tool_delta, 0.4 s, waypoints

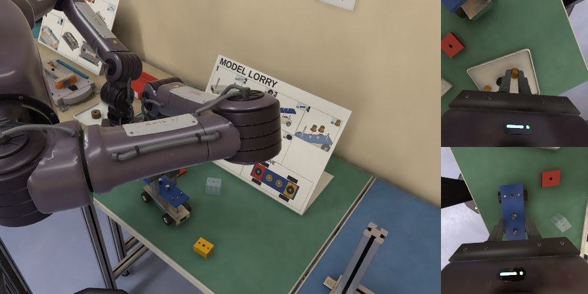R -113 726 658, -5 100 6, 74 0 67, 43. L -238 766 810, 0 100 0, -99 0 -12, 15. Base. Camera 807, 3 67 75, 100 -4 0

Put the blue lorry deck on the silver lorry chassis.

R498500512501500500490 L499499500500500500485 B500500500
